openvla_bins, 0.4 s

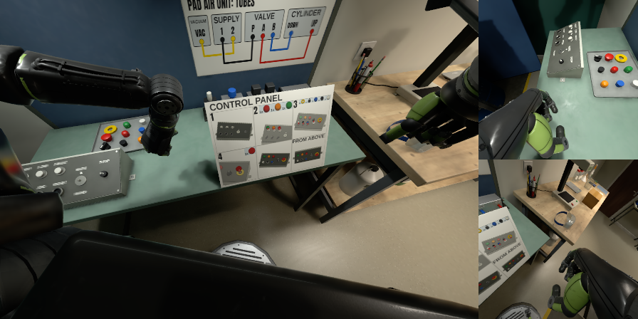R 287 -38 304, -24 52 82, 89 -23 40, 14, tips 17 27 106, 17 68 107, 6 43 74, -10 40 66, -21 39 60. L -240 -59 529, 0 8 100, 73 -69 5, 15, tips 17 -26 106, 17 -68 108, 7 -43 74, -10 -40 66, -21 -39 60. Base. Head 10 55. Camera 549, 0 -57 -82

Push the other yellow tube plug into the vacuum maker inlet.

128 129 127 128 128 128 38 128 128 128 128 128 128 128 128 128 128 128 128 128 128 128 128 129 127 128 128 128 39 128 128 128 128 128 128 128 128 128 128 128 128 128 128 128 128 128 128 128 128
